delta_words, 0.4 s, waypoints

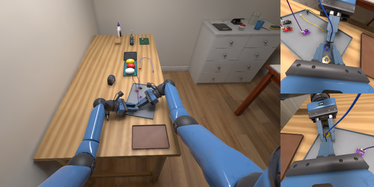R -8 667 546, -81 53 -26, -31 -1 95, 1. L -38 685 538, 81 50 29, 34 0 -94, 28. Camera 707, 0 72 70, 100 0 0

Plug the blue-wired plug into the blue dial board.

R right 0 ccw 1 close 1 L up 1 close 28
